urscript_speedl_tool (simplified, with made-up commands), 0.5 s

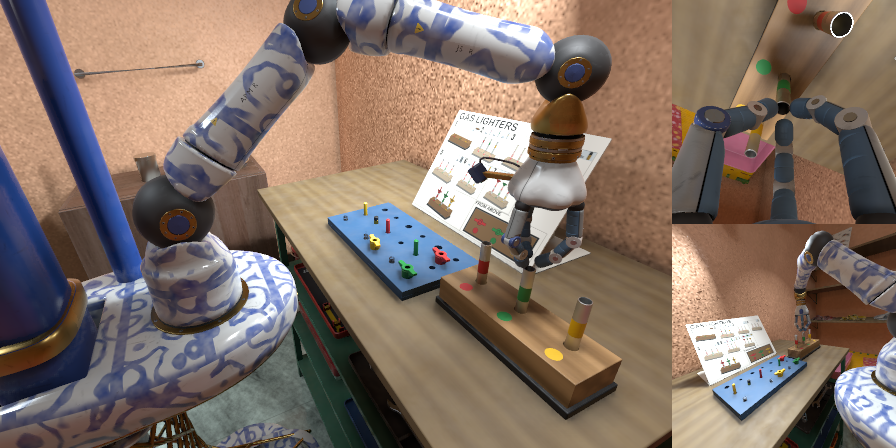R 269 297 444, -1 100 -2, 91 2 41, 13, tips 0 -15 145, 13 8 146, -11 7 145. Base. Camera 456, -3 45 89, 100 6 0

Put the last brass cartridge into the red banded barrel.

speedl(in_tool([0.178, -0.003, -0.025, 0.00, 0.00, 0.00]), a=5)
rq_move(205)
set_thumb([0.000, -0.015, 0.000])
set_index([0.012, 0.006, 0.002])
set_middle([-0.013, 0.009, 0.003])
set_base([0.000, 0.000, 0.000])
